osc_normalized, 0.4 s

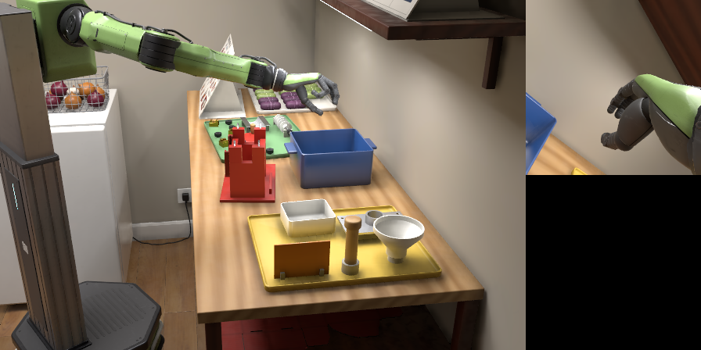R 514 -682 270, 34 -55 -76, 71 -38 59, 34, tips 15 22 124, 24 72 125, 6 72 126, -10 40 66. Base. Camera -639 -1793 763, 58 70 -40, 77 -64 -1

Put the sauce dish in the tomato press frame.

[-0.249, -0.360, -0.336, 0.274, 0.045, 0.197, 0.27, 0.000, 0.000, 0.000, 0.000, 0.000, 0.000, 0.000, 0.000, 0.000, 0.000, 0.000, 0.000, 0.000, 0.000, 0.000]
